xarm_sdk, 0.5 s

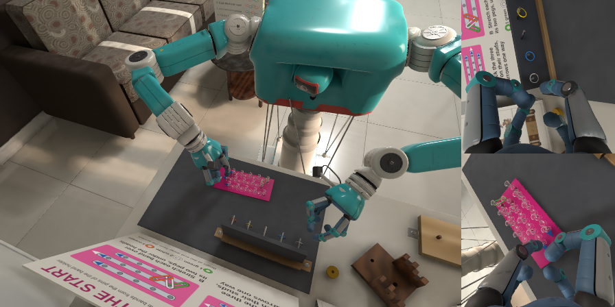R 474 -209 39, 3 52 -85, -3 -85 -52, 6, tips 0 0 123, 20 0 91, 0 19 91, -19 0 91. L 597 36 72, 68 -53 -51, -73 -41 -55, 14, tips 0 13 121, 19 0 91, 0 -15 123, -19 0 91. Base. Camera 831 -58 649, -56 -21 -80, -27 96 -6
right.set_servo_cartesian([474.4, -209.2, 39.3, -148.6, -0.7, -2.4])
right.set_gripper_position(42)
right.move_thumb(0.0, -0.2, 123.0)
right.move_index(19.6, 0.0, 91.1)
right.move_middle(0.0, 19.5, 91.1)
right.move_ring(-19.0, 0.0, 90.7)
left.set_servo_cartesian([597.4, 36.2, 72.3, -132.6, -41.7, -96.7])
left.set_gripper_position(97)
left.move_thumb(0.0, 12.6, 120.9)
left.move_index(19.1, 0.0, 90.5)
left.move_middle(0.0, -15.2, 123.0)
left.move_ring(-19.1, 0.0, 90.5)
base.move(0.0, 0.0, 0.0)

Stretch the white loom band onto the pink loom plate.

right.set_servo_cartesian([473.8, -209.1, 19.3, -149.8, 0.3, -2.4])
right.set_gripper_position(47)
right.move_thumb(0.0, -1.0, 124.3)
right.move_index(19.7, 0.0, 91.0)
right.move_middle(0.0, 19.6, 91.0)
right.move_ring(-19.1, 0.0, 90.6)
left.set_servo_cartesian([608.3, 30.2, 65.0, -132.4, -41.6, -96.7])
left.set_gripper_position(95)
left.move_thumb(0.0, 12.0, 121.4)
left.move_index(19.2, 0.0, 90.4)
left.move_middle(0.0, -15.6, 123.6)
left.move_ring(-19.2, 0.0, 90.4)
base.move(0.1, 0.0, 0.0)
